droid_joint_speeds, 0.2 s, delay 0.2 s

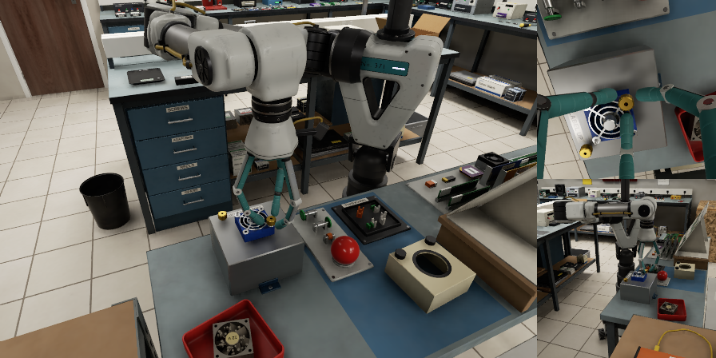R joints 111 33 -95 95 -77 92 -130, 520 -58 125, 0 0 -100, 98 21 0, 25, tips 0 -19 199, 16 9 199, -16 10 199. Torso joints 273. Camera 924 178 531, -71 -42 -56, -51 86 0

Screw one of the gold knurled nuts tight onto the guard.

[-0.03, 0.00, 0.04, 0.01, -0.02, 0.01, -0.06, 0.93, 0.000, 0.013, 0.000, -0.009, -0.005, 0.000, 0.010, -0.003, 0.000, 0.000]
